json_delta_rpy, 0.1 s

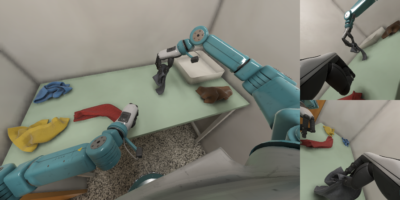R 576 -259 950, 11 18 -98, 52 83 21, 4, tips 14 28 125, 25 46 124, 2 48 126. L 410 -64 883, 41 -29 -87, -71 50 -50, 0, tips 21 -44 80, 17 -47 124, 6 -44 75. Base. Head -22 52. Camera 157 -28 1306, 57 -23 -79, -38 -93 0

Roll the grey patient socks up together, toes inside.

{"right": {"position": {"x": 12.5, "y": -12.0, "z": -1.4}, "rotation": {"roll": -0.3, "pitch": 0.5, "yaw": -2.3}, "grip": 0.00}}
